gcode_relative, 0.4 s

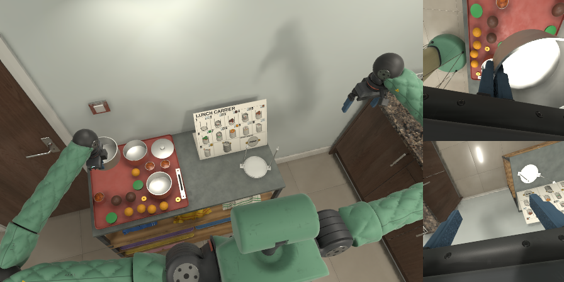R 476 -506 694, 0 0 -100, 0 100 0, 110. L 577 516 428, 0 0 -100, 99 -11 0, 3. Base. Camera -71 227 1611, 49 -14 -86, -23 -97 3

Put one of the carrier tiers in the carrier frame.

T1 G91 G1 X-2.9 Y-2.2 Z0.0 A-0.1 B0.0 C0.0 S110.0
T2 G91 G1 X-5.3 Y-85.2 Z-10.0 A0.2 B0.0 C-1.4 S0.1
